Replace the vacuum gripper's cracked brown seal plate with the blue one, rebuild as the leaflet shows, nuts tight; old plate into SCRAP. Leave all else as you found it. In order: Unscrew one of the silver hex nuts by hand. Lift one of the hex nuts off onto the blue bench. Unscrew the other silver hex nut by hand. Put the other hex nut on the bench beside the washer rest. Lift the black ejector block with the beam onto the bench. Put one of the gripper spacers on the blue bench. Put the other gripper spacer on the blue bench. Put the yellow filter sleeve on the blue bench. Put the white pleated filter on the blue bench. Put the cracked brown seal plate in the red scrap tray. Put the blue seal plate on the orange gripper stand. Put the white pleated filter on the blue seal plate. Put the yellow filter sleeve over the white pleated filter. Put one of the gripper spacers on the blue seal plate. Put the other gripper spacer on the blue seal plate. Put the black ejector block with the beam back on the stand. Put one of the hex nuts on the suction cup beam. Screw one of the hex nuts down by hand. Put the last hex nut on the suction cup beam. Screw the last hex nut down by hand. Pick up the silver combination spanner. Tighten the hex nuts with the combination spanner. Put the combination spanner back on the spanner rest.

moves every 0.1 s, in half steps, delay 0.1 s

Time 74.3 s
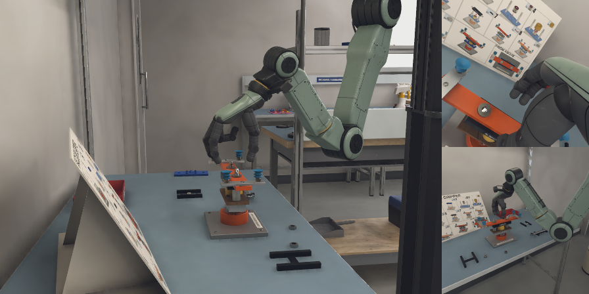C510 R506551517500600501401500488064t520515649i531598650m508598650r487548580e587550565

R500544504t500501500i500498500m500498500
R499546503t500505500i500495500m500495500
R499540503i500495500
R500528500t500504500i500495500m500495500
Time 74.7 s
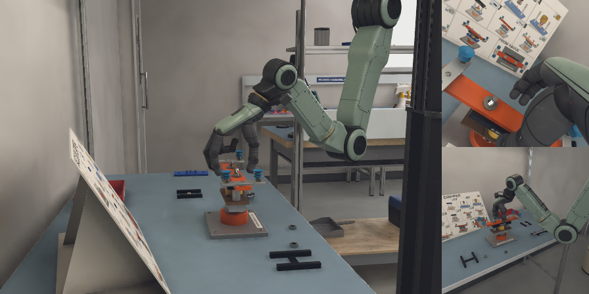C510 R507560518501600500401501487061t520516649i531596650m508596650r487548580e592552568

R500518500t500504500i500495500m500495500
R500508500i500495500m500495500
Rt499504500i500495500m500495500
Rt499504500i499500500m501500500
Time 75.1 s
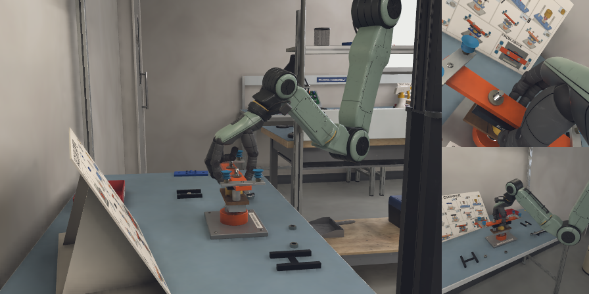C510 R506564518500600500401500487049t520521649i531590650m508590650r487548580e594553570

Rt500503500i500498500m500498500
Rt501513498i499493499m500493498r500500497
Rt502522495i499487497m499488496r500500496
Rt502526494i499486497m499487496
R500492500t502527494i499485497m499486496r500500496
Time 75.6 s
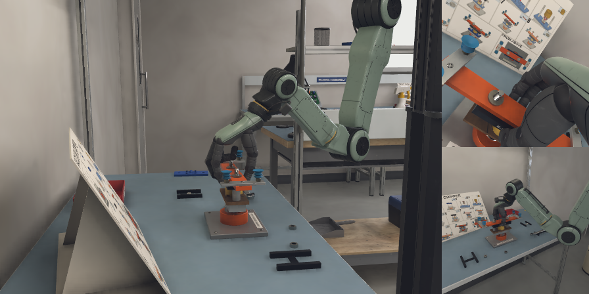C510 R506564518500600500401500487044t520524649i530588650m508588650r487548577e594553570

R501482502m500486496
R500464500r500500497
R500450500t502527493r500501497
R500436500
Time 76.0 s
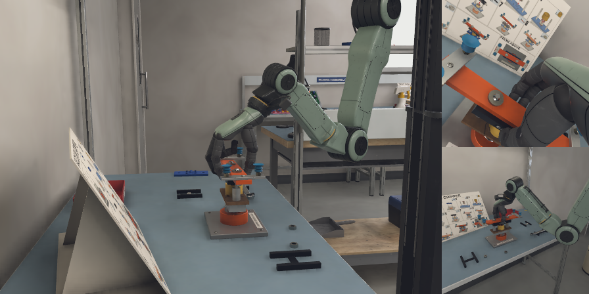C510 R506560518500600499401500488044t520524649i531587650m508587650r487549573e592552569

R500434500r500501497
R501440495
R502448487r500501497
R500460472
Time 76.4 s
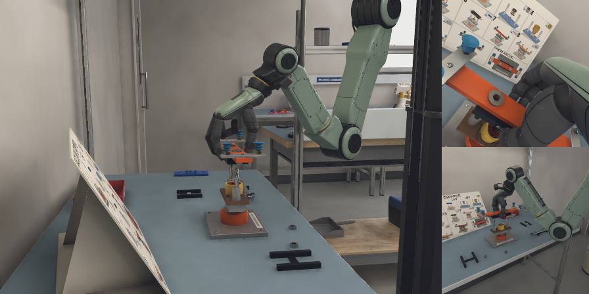C510 R507547517500600500401500488044t520524649i531587650m508587650r487550570e586550564

R501474458
R504490438r500501499
R503502425
R503508417
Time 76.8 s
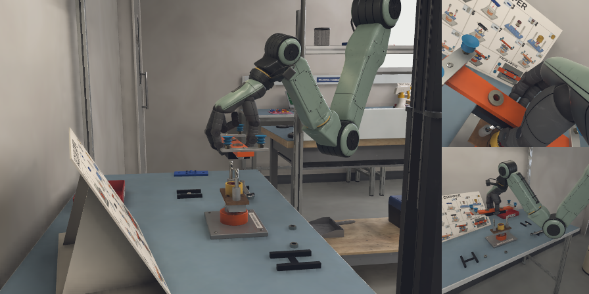C510 R507544506501600500401501488044t520524649i531587650m508588650r487551568e582546557

R504506415
R504506415
R504506415498502501500
R504508415
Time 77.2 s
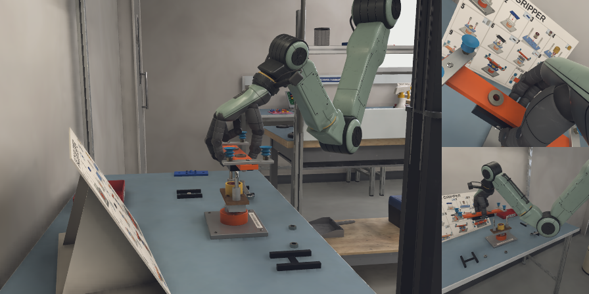C510 R507547487501600500401501488044t520524649i531587650m508588650r487551567e581543548

R504508415
R505512416
R504520419
R502536427
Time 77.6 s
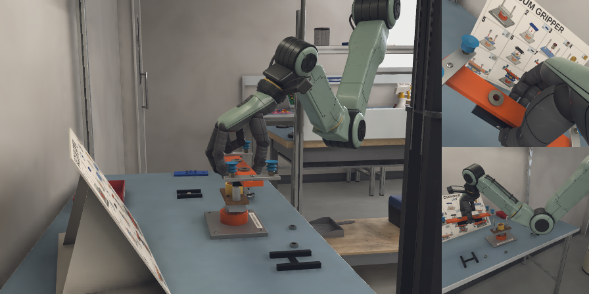C510 R508550468501600500401501489044t520524649i531587650m508588650r487551567e580537538

R503552441
R503566457
R501574474498502501500
R501580490
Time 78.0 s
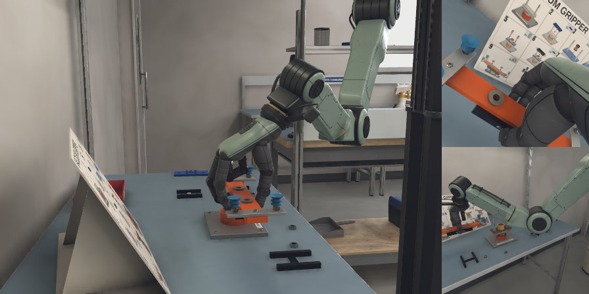C510 R509564456501600500401501489044t520524649i531587650m508588650r487551567e581534532

R502582499
R500580504
R499572503
R499558503
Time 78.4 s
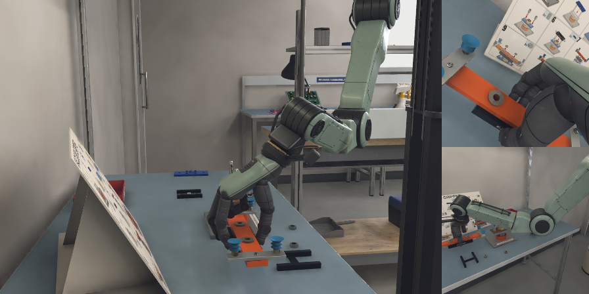C510 R509582455501600500401501489044t520524649i531587650m508588650r487551567e583537534

R500546504t502520496i499489498m499490497
R500530504t501507499i500496499m500496499
R501514502t500499500i500501500m500501500
R500502500
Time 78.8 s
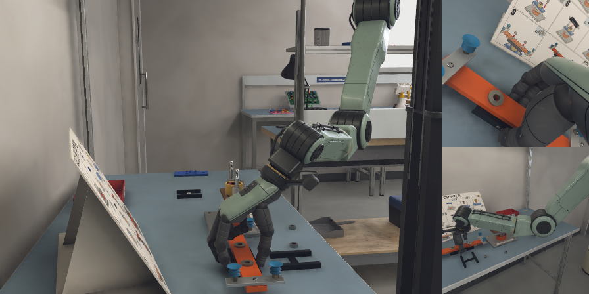C510 R509592455501600500401501489046t520523649i531588650m508588650r487551567e584538536

Ri500501500m500501500
R501500502t500500499i500501500m500501500
Rt500498500i500503500m500503500
Rt500494500i500506500m500506500r500499503
Rt500492500i500508500m500508500r500497507
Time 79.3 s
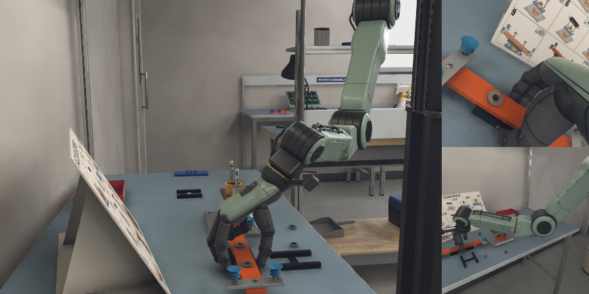C510 R509592455500600500401500489050t520521649i531590650m508590650r487551567e584538536

Rt500494500r500497508
Rt500498500r500499507
R500498500r500500505
R500490500r500500504
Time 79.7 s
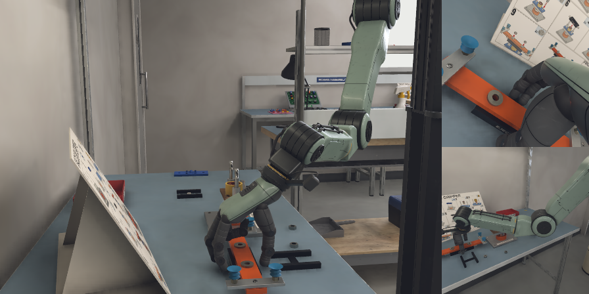C510 R509592455500600500401500489065t520514649i531598650m508598650r487548576e584538536

R500476500t500503500i500498500m500498500
R500458504t500506500i500495500m500494500
R501440513t500509500i500491500m500491500
R499432535t500511500i500490500m500489500
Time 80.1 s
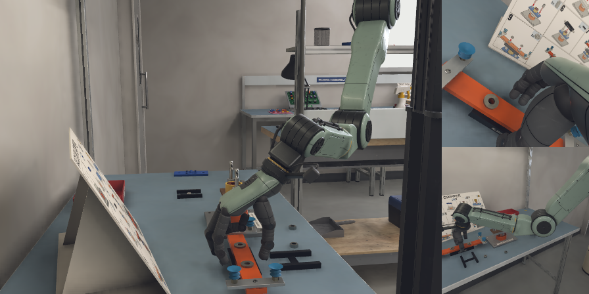C510 R509587455500600499401500489060t520517649i531596650m508596650r487548580e584538536

R500432556t500510500i500489500m500489500
R499440579t500503500i500495500m500494500
R498448593502498499500t500503500i500496500m500496500
R499454599t499500500
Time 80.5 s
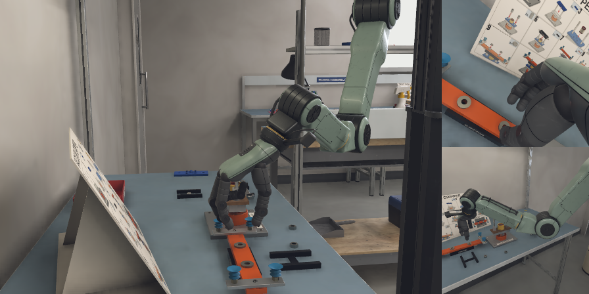C510 R509572467500600499401500489036t520528649i531584650m508583650r487548580e585542542

R499456599t500505499i499496499m500497499r500500499
R499456599t500502500i500499500m500500499r500500501
R500458597m500501500r500500501
R500466588
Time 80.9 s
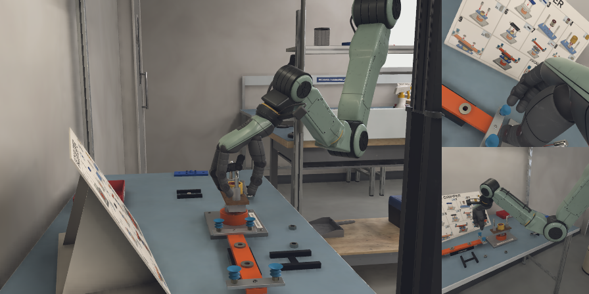C510 R509562488500600499401500488031t520531648i531581650m508580649r487548579e587547553

R499480574
R498506557r500500499
R499532538t500502500i500498500m500498500
R500548521t500505500i500495500m500495500
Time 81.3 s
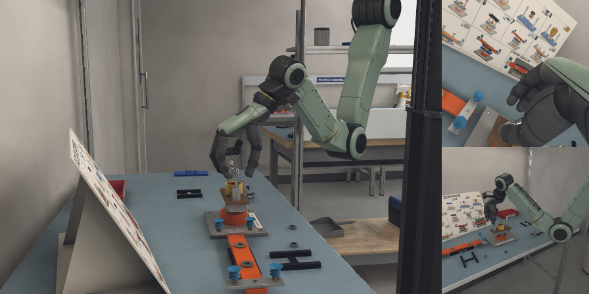C510 R508558504500600499401500488032t520530649i531582650m508582650r487548580e589550561

R501552509t500505500i500494500m500495500
R499542503501500502500t500505500i500494500m500495500
R500526500t500504500i500494500m500495500
R500512500t500505500i500494500m500495500
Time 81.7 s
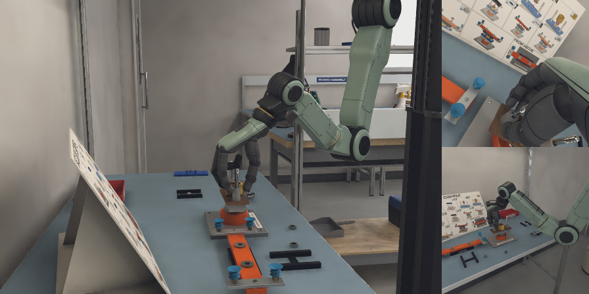C510 R508568507500600500401500488022t520535649i531576650m508577650r487548579e593552566

Rt500505500i500494500m500495500
Rt499505500i499494500m500494500
Rt499500500i499494500m500499500
Rt500504499i499498499m500498499
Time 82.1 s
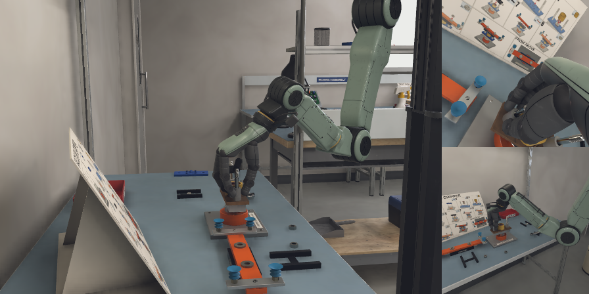C510 R508569507500600500401500488012t520539649i531569651m509572651r487548579e594552566

Rt501509497i499497498m499496497r500500497
Rt501511497r500500496
Rt500508497
R500498500t500507498r500500497
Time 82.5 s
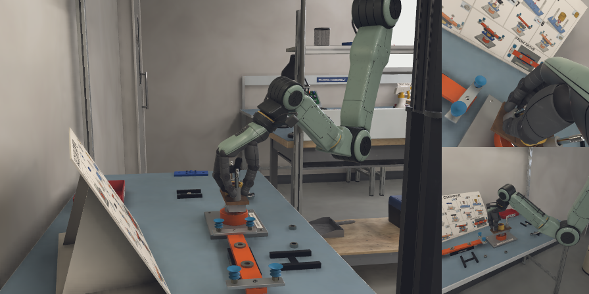C510 R508570507500600500401500488010t520541649i531568650m508572650r487548577e594552566

R500488500t500506498r500500497
R500476500r500500497
R500462500t500507498r500501497
R500450500r500501497
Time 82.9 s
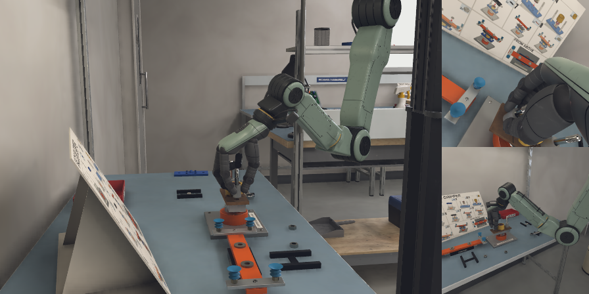C510 R508567507500600500401500488010t520541648i531568650m508572650r487548573e593552566

R500442500r500501497
R500442500r500501497
R500442500m500495498
R500444500t500508498i499496499r500501498
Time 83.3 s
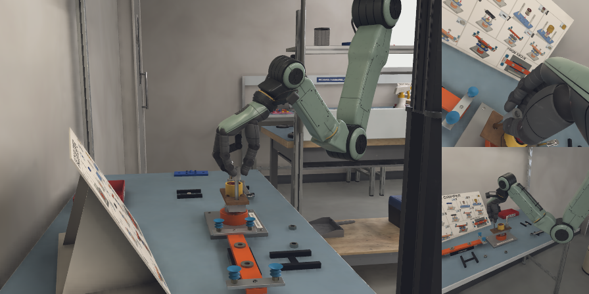C510 R508555507500600500401500488010t520541648i531568650m508572650r487550569e589550562

R505450497r500502499
R509460492
R520484486
R532512479
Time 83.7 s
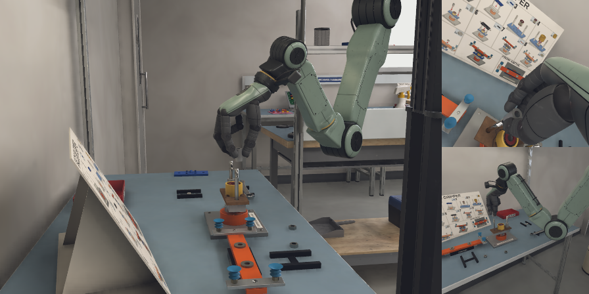C510 R509544506500600500401500488010t520541648i530568650m508572650r487552567e584547557

R546540471
R557558463
R561570462t499509497
R561578462
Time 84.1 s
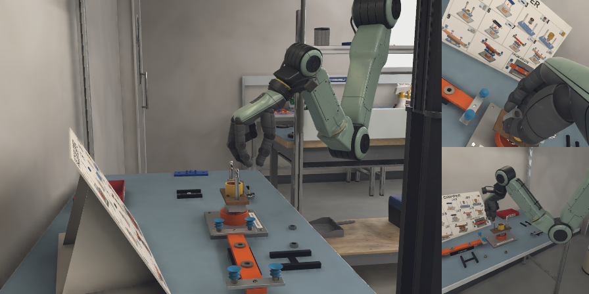C510 R519552500500600500401500488010t520541648i530568650m508572650r487552568e591550558

R553584467m500494498
R542592473
R527594482
R517590490
